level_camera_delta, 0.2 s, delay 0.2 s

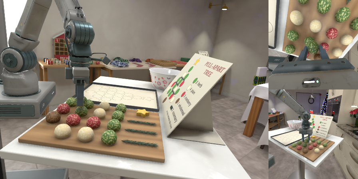R -171 223 571, 0 100 -1, 38 -1 -92, 40. Base. Camera 303, 3 28 96, 99 -10 0

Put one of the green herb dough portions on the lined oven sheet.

R559501586500500500499 B500500500
